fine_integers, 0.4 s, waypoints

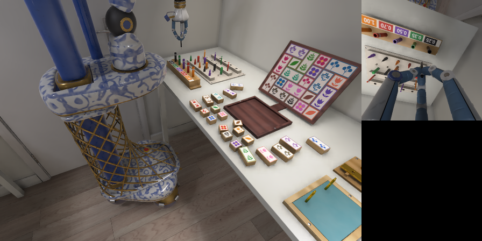R 395 197 980, 2 0 -100, 21 98 0, 2, tips 0 -8 145, 8 4 145, -8 4 145. Base. Camera -57 -796 1312, 31 69 -65, 91 -42 -2
39536,19692,97955,3281,31091,34,159,0,-801,14511,802,401,14523,-833,438,14516,0,0,0

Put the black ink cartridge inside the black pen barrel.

36632,21520,98581,3836,31157,76,0,0,289,13917,-878,-481,13448,838,-443,13430,-5,-2,0
